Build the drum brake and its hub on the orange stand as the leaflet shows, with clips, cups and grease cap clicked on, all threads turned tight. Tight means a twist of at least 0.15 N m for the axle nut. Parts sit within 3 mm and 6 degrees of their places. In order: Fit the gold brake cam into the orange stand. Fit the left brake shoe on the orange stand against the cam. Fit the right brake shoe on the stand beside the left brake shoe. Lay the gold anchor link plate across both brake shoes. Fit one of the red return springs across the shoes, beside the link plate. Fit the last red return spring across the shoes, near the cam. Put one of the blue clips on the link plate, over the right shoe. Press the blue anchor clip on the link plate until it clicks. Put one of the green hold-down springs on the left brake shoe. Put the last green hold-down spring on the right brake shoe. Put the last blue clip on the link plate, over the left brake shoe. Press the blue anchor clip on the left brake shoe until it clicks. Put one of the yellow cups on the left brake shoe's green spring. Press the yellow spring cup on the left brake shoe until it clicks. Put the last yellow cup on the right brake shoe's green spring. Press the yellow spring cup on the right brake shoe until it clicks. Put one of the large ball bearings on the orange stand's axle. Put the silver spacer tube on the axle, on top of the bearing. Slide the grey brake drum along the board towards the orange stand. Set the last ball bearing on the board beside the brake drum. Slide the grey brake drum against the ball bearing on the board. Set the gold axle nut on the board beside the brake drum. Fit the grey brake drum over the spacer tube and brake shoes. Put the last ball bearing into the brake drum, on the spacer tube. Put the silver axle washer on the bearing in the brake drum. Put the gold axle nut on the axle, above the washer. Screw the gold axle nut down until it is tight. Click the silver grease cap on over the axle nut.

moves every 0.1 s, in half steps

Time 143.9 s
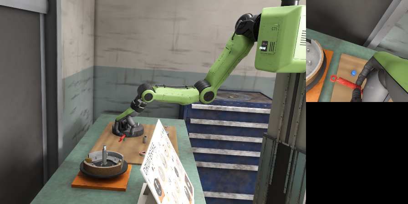C513 R474610552510598484406515532001t518534606i518556608m507545565r490542557e563558580

R474462411495476504500
R480464426497478503500
R483466436497482503500
R484466438497482503500
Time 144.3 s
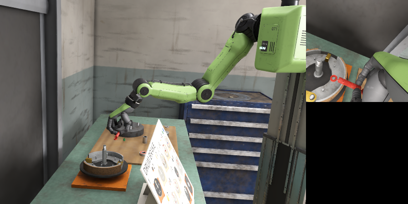C513 R469602536510598484402513516001t518534606i518556608m507545565r490542557e558555570

R487474451497486503500
R495488476
R500498494
hold
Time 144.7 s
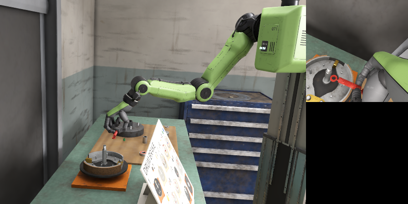C513 R468599531510598483401512512001t518534606i518556608m507545565r490542557e556554566

hold
hold
hold
R499502498
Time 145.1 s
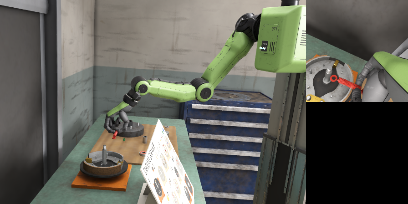C513 R468599531510598483401512512001t518534606i518556608m507545565r490542557e556554566

hold
hold
hold
B500500505
B500500517
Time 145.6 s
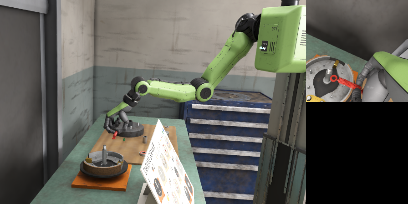C513 R468600531510598483401512511001t518534606i518556608m507545565r490542557e556554565

B500500531
B500500534
B500500524
hold
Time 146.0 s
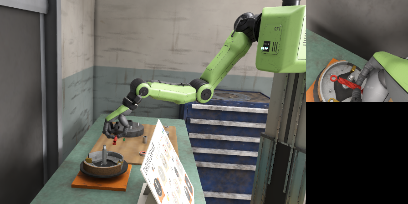C513 R470600516511598484401512503001t518534606i518556608m507545565r490542557e554554558

hold
hold
hold
hold
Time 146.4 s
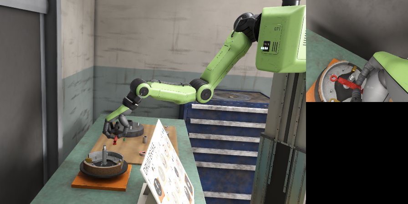C513 R470600516511598484401512503001t518534606i518556608m507545565r490542557e554554558

hold
R498524505495504504500
R495548510493506509500
R497560510494504507500t501503499i501497498
